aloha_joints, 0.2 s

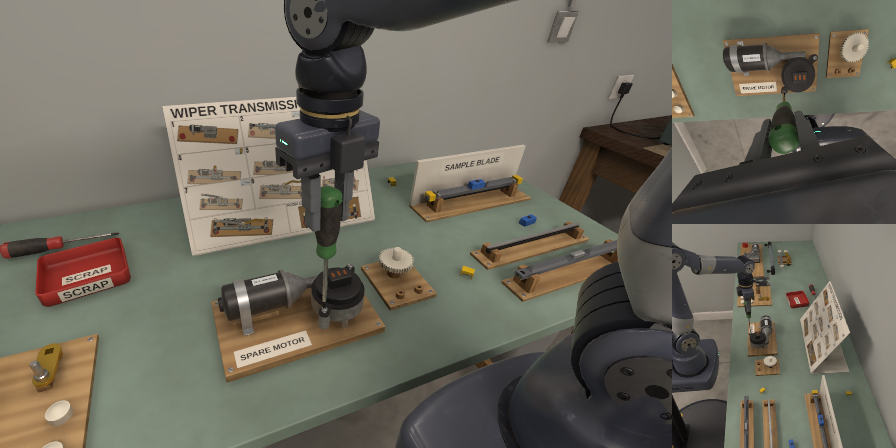R joints -34 10 99 0 71 -159, 341 192 1105, -1 0 -100, 22 -98 0, 32. Torso joints 549. Base. Camera -22 348 1359, 75 -35 -56, -40 -92 4
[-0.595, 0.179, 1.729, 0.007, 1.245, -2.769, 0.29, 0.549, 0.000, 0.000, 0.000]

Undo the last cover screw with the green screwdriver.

[-0.591, 0.176, 1.725, 0.011, 1.250, -2.365, 0.22, 0.550, 0.000, 0.000, 0.000]
